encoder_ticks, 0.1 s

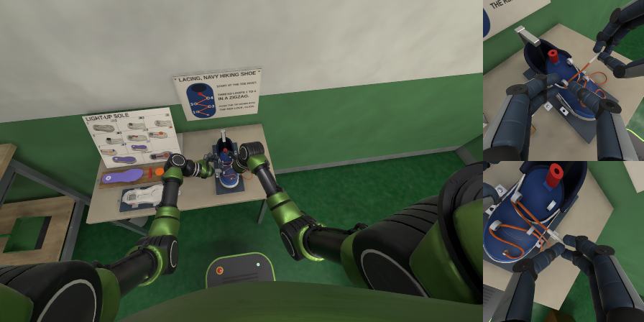R joints -15 9 82 19 -82 49, 589 -75 143, 58 -7 -81, 60 -64 48, 0, tips 0 -7 145, 12 8 146, -12 2 145. L joints -3 9 72 56 -85 14, 592 36 157, 59 -53 -62, -74 -65 -15, 13, tips 0 16 145, 12 -15 147, -12 -15 147. Torso joints 834. Base. Head -8 60. Camera 100 -9 1003, 49 -7 -87, -14 -99 0
1872,2145,2986,2267,1113,2604,0,0,-7,145,12,8,146,-12,2,145,2016,2154,2872,2681,1085,2202,13,0,16,145,12,-15,147,-12,-15,147,834,0,0,2048,1958,2731

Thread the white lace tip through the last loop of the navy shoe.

1895,2129,3012,2269,1096,2586,0,0,-1,142,12,-1,142,-12,0,144,1974,2165,2916,2618,1063,2320,13,0,15,145,12,-14,147,-12,-15,146,834,0,0,2048,1959,2731
